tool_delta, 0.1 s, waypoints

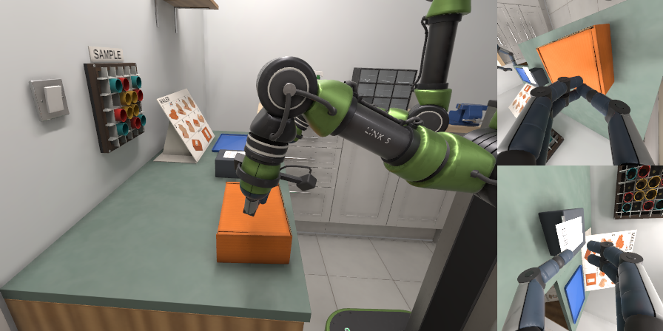R 61 287 949, -91 41 5, -40 -91 2, 20, tips 0 -19 145, 12 18 146, -12 18 147. L 23 248 440, 0 79 61, -34 58 -74, 0, tips 0 4 144, 12 -5 146, -12 -5 146. Base. Camera 1240, 1 38 93, 100 -3 0

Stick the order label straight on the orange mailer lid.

R500484510500499500502t500499500i500501500m500501500 L499500500500500500501t500500500i500502499m500500500 B500500500
